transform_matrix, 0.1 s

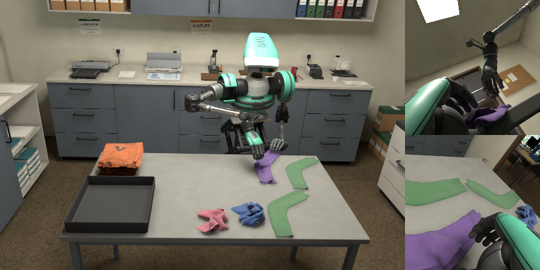R 540 -174 88, -1 10 -99, 98 20 1, 52, tips 15 14 125, 21 80 126, 4 81 126, -13 81 122, -28 83 110. L 405 -10 14, 71 -65 -27, -20 18 -96, 31, tips 15 -24 124, 21 -70 125, 4 -70 125, -13 -70 122, -28 -72 109. Base. Camera 2065 -936 1012, -86 25 -44, 26 96 3
right matrix: -0.201 0.979 -0.015 0.540 0.974 0.202 0.102 -0.174 0.103 0.006 -0.995 0.088; gripper: 0.052; thumb: 0.015 0.014 0.125; index: 0.021 0.080 0.126; middle: 0.004 0.081 0.126; ring: -0.013 0.081 0.122; little: -0.028 0.083 0.110
left matrix: -0.673 -0.196 0.713 0.405 -0.739 0.180 -0.649 -0.010 -0.001 -0.964 -0.267 0.014; gripper: 0.031; thumb: 0.015 -0.024 0.124; index: 0.021 -0.070 0.125; middle: 0.004 -0.070 0.125; ring: -0.013 -0.070 0.122; little: -0.028 -0.072 0.109
base: 0.000 0.000 0.000

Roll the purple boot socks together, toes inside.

right thumb: 0.015 0.013 0.125; index: 0.021 0.081 0.126; ring: -0.013 0.080 0.122; little: -0.028 0.084 0.109
left matrix: -0.673 -0.220 0.706 0.405 -0.739 0.193 -0.645 -0.010 0.006 -0.956 -0.292 0.013; gripper: 0.030; thumb: 0.015 -0.025 0.124; ring: -0.013 -0.069 0.122; little: -0.028 -0.071 0.109
